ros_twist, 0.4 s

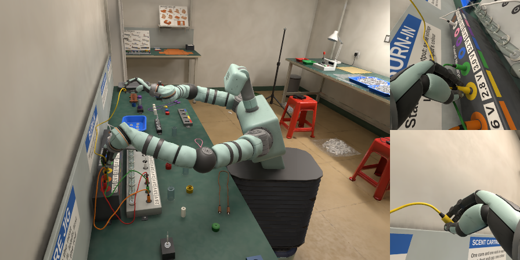R 749 21 347, 89 27 -35, 44 -42 79, 7, tips 11 26 105, 20 46 105, 4 45 105. L 754 354 147, 27 14 -95, -59 81 -5, 4, tips 11 -32 104, 20 -48 106, 6 -48 105. Base. Camera 423 1214 747, -1 -89 -45, -100 -2 5

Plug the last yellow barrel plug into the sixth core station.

right_twist: {linear: {x: -0.002, y: 0.002, z: 0.001}, angular: {x: 0.00, y: 0.00, z: 0.00}}
right_gripper: {position: 0.000}
right_thumb: {thumb_x: 0.000, thumb_y: 0.000, thumb_z: 0.000}
right_index: {index_x: 0.000, index_y: 0.000, index_z: 0.000}
right_middle: {middle_x: 0.000, middle_y: 0.000, middle_z: 0.000}
left_twist: {linear: {x: -0.005, y: 0.004, z: 0.000}, angular: {x: -0.04, y: -0.20, z: 0.00}}
left_gripper: {position: 0.000}
left_thumb: {thumb_x: 0.000, thumb_y: 0.000, thumb_z: 0.000}
left_index: {index_x: 0.000, index_y: 0.000, index_z: 0.000}
left_middle: {middle_x: 0.000, middle_y: 0.000, middle_z: 0.000}
cmd_vel: {linear: {x: 0.000, y: 0.000}, angular: {z: 0.000}}
